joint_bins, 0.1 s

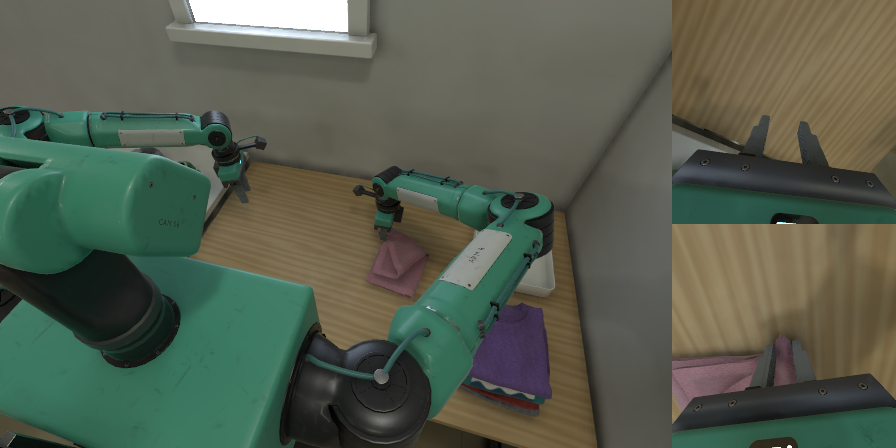R joints 83 29 -111 81 88 -66 -34, 641 -169 16, -1 0 -100, 100 -4 -1, 23. L joints 100 48 -110 106 97 -72 -15, 564 224 174, -1 -10 -99, -94 -33 5, 38. Torso joints 630. Base. Camera -28 -255 871, 60 22 -77, 28 -96 -5

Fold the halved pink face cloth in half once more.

128 129 128 129 127 129 129 41 128 128 128 128 128 128 128 89 128 128 128 128
